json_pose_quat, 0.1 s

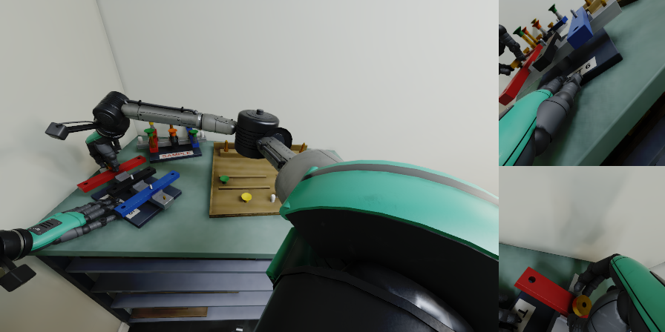R 672 -187 959, 0 0 -100, 99 15 0, 30, tips 14 24 124, 23 69 125, 6 70 125, -10 40 65, -21 40 59. L 563 -60 832, 10 -22 -97, -32 92 -24, 33, tips 56 -104 74, 27 -146 94, 5 -157 97, -18 -147 95, -39 -121 88. Base. Head -55 31. Camera 110 -74 1303, 41 -70 -58, -81 -57 11
{"right": {"position": [0.672, -0.187, 0.959], "rotation": [0.002, -0.653, -0.757, 0.001], "gripper": 0.030, "thumb": [0.014, 0.024, 0.124], "index": [0.023, 0.069, 0.125], "middle": [0.006, 0.070, 0.125], "ring": [-0.010, 0.040, 0.065], "little": [-0.021, 0.040, 0.059]}, "left": {"position": [0.563, -0.060, 0.832], "rotation": [0.031, -0.168, 0.978, -0.118], "gripper": 0.033, "thumb": [0.056, -0.104, 0.074], "index": [0.027, -0.146, 0.094], "middle": [0.005, -0.157, 0.097], "ring": [-0.018, -0.147, 0.095], "little": [-0.039, -0.121, 0.088]}, "base": [0.000, 0.000, 0.000], "head": [-0.961, 0.550]}

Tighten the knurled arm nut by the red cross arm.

{"right": {"position": [0.673, -0.187, 0.958], "rotation": [0.002, -0.653, -0.757, 0.002], "index": [0.023, 0.070, 0.125], "ring": [-0.010, 0.040, 0.066], "little": [-0.022, 0.039, 0.060]}, "left": {"position": [0.562, -0.056, 0.823], "rotation": [0.024, -0.170, 0.980, -0.099], "gripper": 0.017, "thumb": [0.055, -0.104, 0.074], "index": [0.027, -0.138, 0.102], "middle": [0.004, -0.146, 0.110], "ring": [-0.018, -0.141, 0.102], "little": [-0.040, -0.123, 0.085]}}
